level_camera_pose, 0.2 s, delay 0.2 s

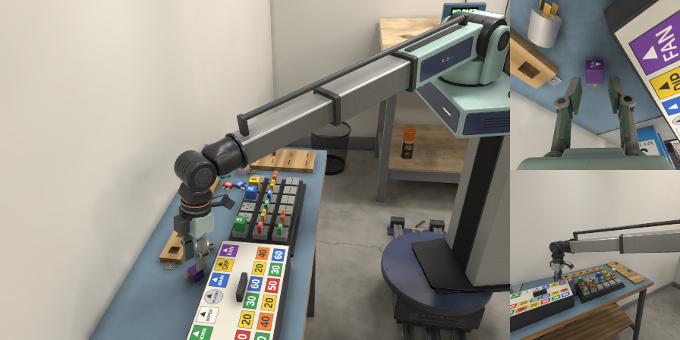R -183 710 729, -13 99 -12, 70 1 -72, 37. Base. Camera 1588, -3 54 84, 100 6 0
R454677432487599488570501428037 B500500500

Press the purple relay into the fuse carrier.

R454680432488599488569500428037
